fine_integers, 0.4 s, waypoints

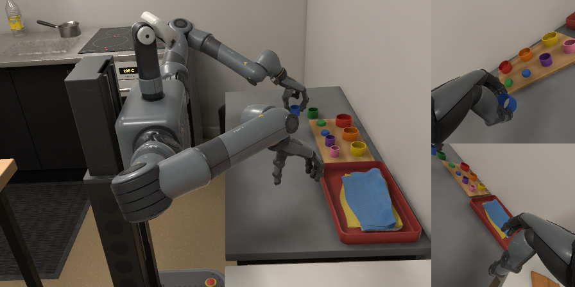R 425 -190 179, -1 0 -100, 95 32 -1, 79, tips 16 -1 124, 28 95 125, 6 95 124, -17 95 121. L 515 370 96, 0 0 -100, -98 -18 0, 33, tips 17 -22 123, 26 -71 124, 6 -70 124, -13 -42 56. Base. Camera 268 -1098 829, -4 86 -51, 100 1 -7
42528,-19027,17949,-18184,-25474,52,7941,1620,-107,12351,2795,9470,12478,560,9499,12446,-1691,9503,12097,51491,37015,9592,24068,-20164,-49,3263,1675,-2158,12336,2576,-7139,12448,560,-7003,12441,-1348,-4200,5643,0,0,0

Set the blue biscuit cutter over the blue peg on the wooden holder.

42553,-19026,17936,-18182,-25470,61,7949,1646,-17,12358,2788,9488,12476,560,9518,12447,-1680,9488,12094,57300,33059,9793,23792,-20584,-40,1815,1755,-3165,12164,2578,-6561,12349,560,-6619,12296,-1335,-4204,5635,0,1,1
